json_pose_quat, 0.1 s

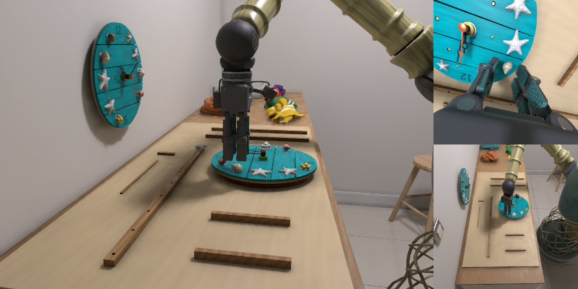R 686 -24 90, 0 0 -100, 26 97 0, 38. Base. Camera 775 709 317, -6 -96 -28, -100 6 -1
{"arm": {"position": [0.686, -0.024, 0.090], "rotation": [0.000, -0.131, -0.991, -0.001], "gripper": 0.038}, "base": [0.000, 0.000, 0.000]}

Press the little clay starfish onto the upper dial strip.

{"arm": {"position": [0.703, -0.063, 0.097], "rotation": [0.000, -0.118, -0.993, -0.002], "gripper": 0.041}}
